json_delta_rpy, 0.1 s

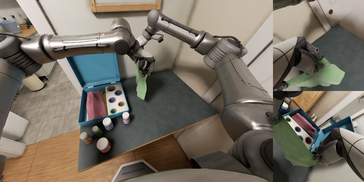R 701 -127 262, 20 3 -98, -14 99 0, 0, tips 17 42 134, 26 53 135, 7 51 136, -11 51 132. L 532 -149 262, 0 0 -100, -15 99 0, 0, tips 18 -45 133, 30 -54 135, 7 -55 135, -11 -52 131. Base. Head -12 46. Camera 136 -18 561, 68 -14 -72, -20 -98 0

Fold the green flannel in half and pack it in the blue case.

{"right": {"position": {"x": -1.6, "y": 10.3, "z": 3.1}, "rotation": {"roll": -0.1, "pitch": -0.2, "yaw": 0.0}}, "left": {"position": {"x": -1.2, "y": 10.3, "z": 3.0}}}
